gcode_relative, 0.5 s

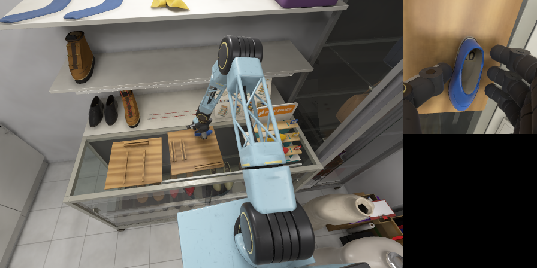R 776 36 942, 24 4 -97, 96 13 24, 47, tips 0 -36 176, 30 35 178, 0 34 178, -30 34 178. Base. Head -12 53. Camera 13 189 1959, 59 -12 -80, -20 -98 0

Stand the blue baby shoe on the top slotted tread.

G91 G1 X-0.4 Y0.4 Z-0.8 A0.0 B0.0 C0.0 S38.9
M100 (thumb) 0.0 6.5 -0.3
M100 (index) 0.0 -5.8 -0.1
M100 (middle) 0.0 -5.8 -0.5
M100 (ring) 0.0 -5.6 0.1
